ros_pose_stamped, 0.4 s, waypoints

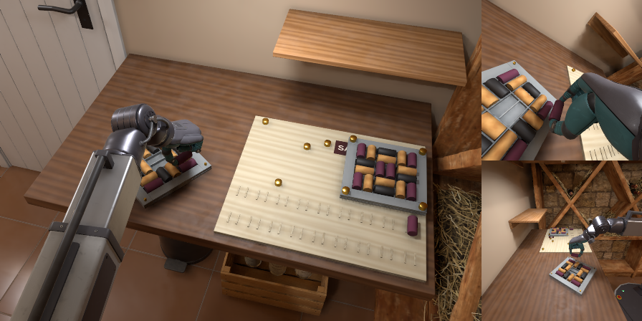R 746 -150 941, 3 -1 -100, 74 -68 3, 20, tips 14 17 122, 15 71 123, 7 32 70, -8 28 65, -16 31 56. Base. Camera 42 -300 1725, 66 1 -75, 1 -100 0
pose: {position: {x: 0.7456, y: -0.1503, z: 0.9410}, orientation: {x: 0.915, y: 0.403, z: 0.012, w: 0.009}}
gripper: {position: 0.0197}
thumb: {thumb_x: 0.0143, thumb_y: 0.0171, thumb_z: 0.1220}
index: {index_x: 0.0150, index_y: 0.0713, index_z: 0.1230}
middle: {middle_x: 0.0068, middle_y: 0.0322, middle_z: 0.0700}
ring: {ring_x: -0.0080, ring_y: 0.0281, ring_z: 0.0648}
little: {little_x: -0.0164, little_y: 0.0308, little_z: 0.0563}
base: {forward: 0.0000, left: 0.0000, turn_left: 0.000}

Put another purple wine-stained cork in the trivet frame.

pose: {position: {x: 0.7679, y: -0.0871, z: 0.9281}, orientation: {x: 0.938, y: 0.346, z: 0.005, w: -0.002}}
gripper: {position: 0.0046}
thumb: {thumb_x: 0.0156, thumb_y: 0.0305, thumb_z: 0.1197}
index: {index_x: 0.0165, index_y: 0.0586, index_z: 0.1211}
middle: {middle_x: 0.0067, middle_y: 0.0322, middle_z: 0.0705}
ring: {ring_x: -0.0083, ring_y: 0.0282, ring_z: 0.0637}
little: {little_x: -0.0163, little_y: 0.0311, little_z: 0.0579}
